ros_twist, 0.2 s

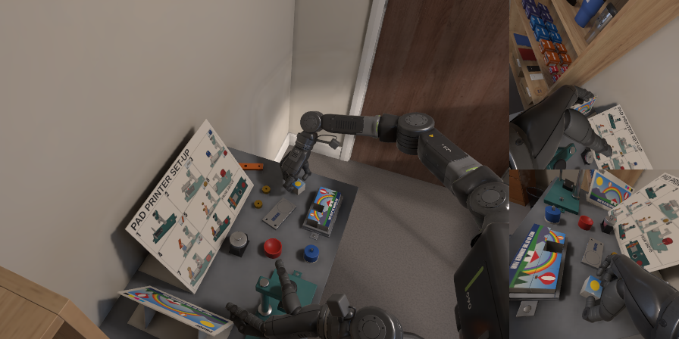R 467 -480 827, -14 11 -98, 61 79 1, 28, tips 17 17 106, 16 77 107, 6 44 75, -10 40 66, -21 39 59. L 513 48 1198, 65 -72 -23, -65 -69 32, 96, tips 15 12 123, 21 -106 124, 4 -106 125, -13 -107 122, -28 -104 102. Base. Camera 447 338 1903, 13 -62 -77, -99 -16 -3

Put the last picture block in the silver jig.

right_twist: {linear: {x: -0.001, y: 0.004, z: -0.007}, angular: {x: 0.00, y: 0.00, z: 0.00}}
right_gripper: {position: 0.028}
right_thumb: {thumb_x: 0.000, thumb_y: 0.000, thumb_z: 0.000}
right_index: {index_x: 0.000, index_y: 0.000, index_z: 0.000}
right_middle: {middle_x: 0.000, middle_y: 0.000, middle_z: 0.000}
right_ring: {ring_x: 0.000, ring_y: 0.000, ring_z: 0.000}
right_little: {little_x: 0.000, little_y: 0.000, little_z: 0.000}
left_twist: {linear: {x: 0.000, y: 0.000, z: 0.000}, angular: {x: 0.00, y: 0.00, z: 0.00}}
left_gripper: {position: 0.096}
left_thumb: {thumb_x: 0.000, thumb_y: 0.000, thumb_z: 0.000}
left_index: {index_x: 0.000, index_y: 0.000, index_z: 0.000}
left_middle: {middle_x: 0.000, middle_y: 0.000, middle_z: 0.000}
left_ring: {ring_x: 0.000, ring_y: 0.000, ring_z: 0.000}
left_little: {little_x: 0.000, little_y: 0.000, little_z: 0.000}
cmd_vel: {linear: {x: 0.000, y: 0.000}, angular: {z: 0.00}}
